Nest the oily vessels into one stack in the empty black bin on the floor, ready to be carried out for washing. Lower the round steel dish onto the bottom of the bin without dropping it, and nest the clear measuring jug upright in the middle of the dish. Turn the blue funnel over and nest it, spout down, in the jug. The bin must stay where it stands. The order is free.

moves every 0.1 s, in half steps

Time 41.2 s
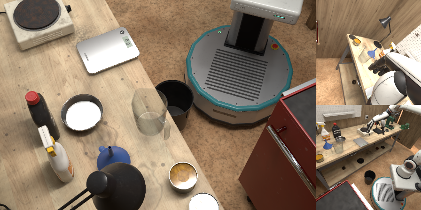C560 R527731514500600500467501405136t521485675i530648677m506649678r482650673l460647646e628676586

hold
hold
Ri501500500m501500500r500485502l500497502
Ri503500500m502500500r501441491l502469509
Ri503500500m503500500r502417458l509424494
Rr503432425l510415454
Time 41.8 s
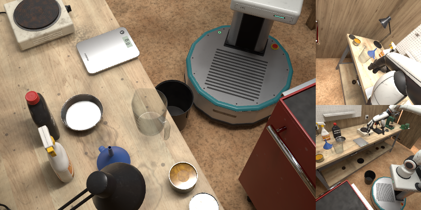C560 R527731514500600500467501406136t521485675i533648677m508649678r483587659l464606654e628676586

Rr502470436l506448436
Rl501487452
Rr501500492l500501482
R500500500i501498501r501500497l501501492
R488508490499502503500t500506501i501491501m500494500l501501495
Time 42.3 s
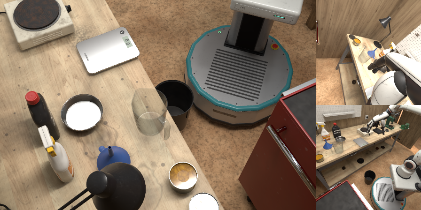C560 R527732514500600500467500406136t521484675i534647678m509649678r486557595l470555587e628676586

R467520474498508505500t500511502i500486501m500488500
R447532458497512508500t500512501i500489500m500488500
R432542445495516510500t500512500i500490499m500488500
R425546432492518514500t500510500i500489500m500488500
R423550427489520517500t500511500i500488500m500488500
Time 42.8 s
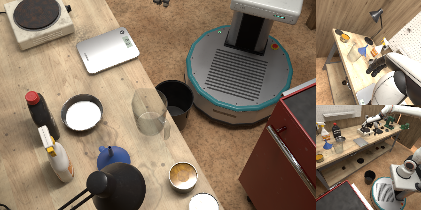C560 R510742500492600498455494411103t522503677i534626678m509628678r486557594l470555585e618675582

R424548424486520518500t500511500i500487500m500488500
R426546424486520518500t500510500i500488500m500488500
R427548421484520519500t500510500i500488500m500488500
R431548420482520520500t500510500i500488500m500488500
R432550419479522519500t500510500i500488500m500488500
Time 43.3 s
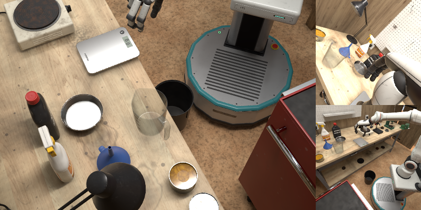C560 R489755479477597489441477422066t522520677i534606678m509609678r486557594l470555585e604676573

R434550418477522519500t500510500i500488500m500488500
R437552419477520519500t500510500i500488500m500488500
R442550422477518519500t500510500i500494500m500488500
R444548421476518522500t500511500i500495500m500495500
R445548414474518523500t500511500m500496500
